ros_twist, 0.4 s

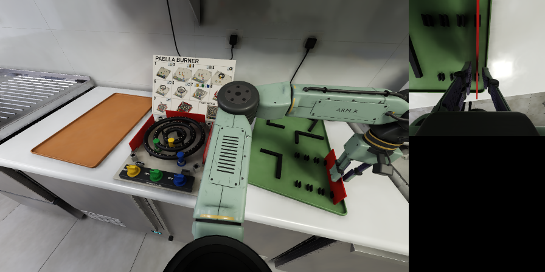R 585 -359 70, 0 0 -100, -19 -98 0, 22. Base. Head 11 43. Camera 237 16 488, 72 14 -68, 20 -98 0

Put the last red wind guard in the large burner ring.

twist: {linear: {x: 0.000, y: 0.000, z: 0.000}, angular: {x: 0.00, y: 0.02, z: 0.00}}
gripper: {position: 0.000}
cmd_vel: {linear: {x: 0.000, y: 0.000}, angular: {z: 0.000}}
head: {pan: 0.00, tilt: 0.00}
